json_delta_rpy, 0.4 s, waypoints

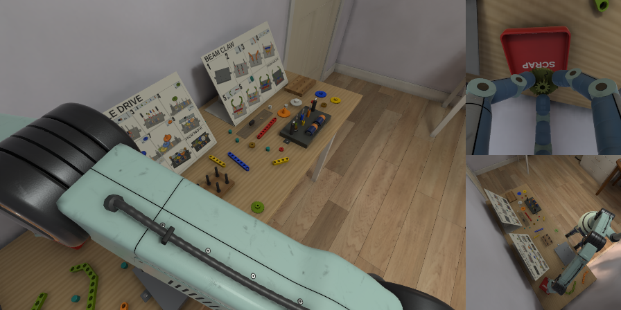R 637 218 829, 17 6 -98, 19 98 9, 25, tips 0 -19 146, 18 10 146, -18 10 146. Base. Camera 87 82 1355, 45 -46 -76, -76 -64 -6

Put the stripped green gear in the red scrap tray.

{"arm": {"position": {"x": 17.1, "y": -1.9, "z": -26.9}, "rotation": {"roll": -0.2, "pitch": -0.8, "yaw": 0.0}, "grip": 0.07, "thumb": {"thumb_x": 0.0, "thumb_y": 10.9, "thumb_z": -5.1}, "index": {"index_x": -16.0, "index_y": -8.0, "index_z": -9.0}, "middle": {"middle_x": 15.0, "middle_y": -8.0, "middle_z": -8.0}}, "base": {"forward": 0.0, "left": -0.2, "turn_left": 0.0}}
